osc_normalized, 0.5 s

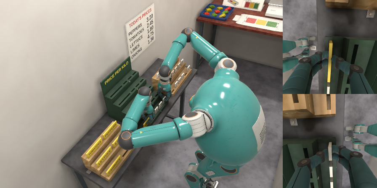R 394 -63 65, 3 -2 -100, -100 0 -3, 3, tips 0 -9 145, 12 11 146, -12 11 146. L 393 162 71, 1 -1 -100, 100 -1 1, 3, tips 0 11 145, 12 -9 147, -12 -9 147. Base. Camera -150 945 1191, 43 -59 -68, -85 -53 -7

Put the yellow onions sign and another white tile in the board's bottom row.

[-0.002, 0.000, 0.009, 0.000, 0.000, 0.000, 0.82, 0.000, -0.093, 0.032, 0.000, 0.082, 0.022, 0.000, 0.088, 0.027, 0.000, -0.001, 0.005, 0.000, 0.000, 0.000, 0.83, 0.000, 0.095, 0.028, 0.000, -0.094, 0.030, 0.000, -0.093, 0.030, 0.000, 0.000, 0.000]
